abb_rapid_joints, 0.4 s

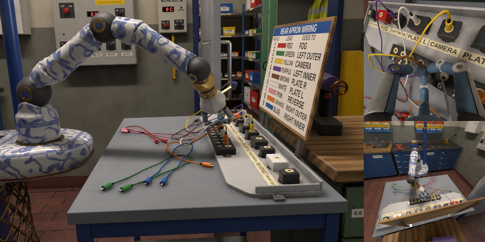R joints 10 47 -6 74 52 56 59, 698 -6 926, 35 52 -78, -9 -81 -58, 3, tips 0 -4 132, 12 7 133, -10 5 131. Torso joints 494. Base. Camera 520 -1176 1203, 3 97 -22, 100 -4 -3
MoveAbsJ [10.4,46.9,-6.1,74.4,51.8,56.2,58.9], vmax, fine, tool0;
g_MoveTo 3.2;
Set_thumb [0.0,-4.0,132.0];
Set_index [11.9,6.8,132.5];
Set_middle [-9.8,5.3,130.8];
Set_torso [493.5];
Set_base [0.0,0.0,0.0];

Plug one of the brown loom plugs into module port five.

MoveAbsJ [8.1,47.2,-8.5,72.4,48.1,57.5,63.2], vmax, fine, tool0;
g_MoveTo 0.0;
Set_thumb [0.0,-1.2,130.4];
Set_index [8.3,5.2,130.3];
Set_middle [-8.7,4.9,130.1];
Set_base [-0.1,0.1,0.0];
